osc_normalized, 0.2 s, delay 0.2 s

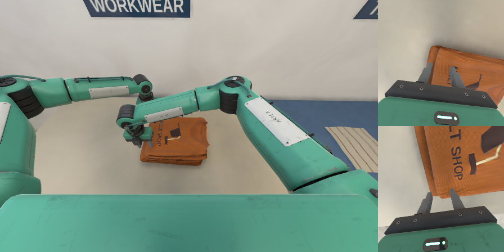R 430 216 124, -1 -1 -100, 1 -100 1, 45. L 622 211 127, 1 0 -100, 1 -100 0, 45. Base. Head 0 53. Camera 131 2 676, 60 0 -80, 0 -100 0

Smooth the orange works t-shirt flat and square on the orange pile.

[-0.001, -0.090, 0.000, 0.000, 0.000, 0.000, 0.17, 0.001, -0.090, 0.004, 0.000, 0.000, 0.000, 0.17, -0.002, 0.088, 0.000, 0.000, 0.000]
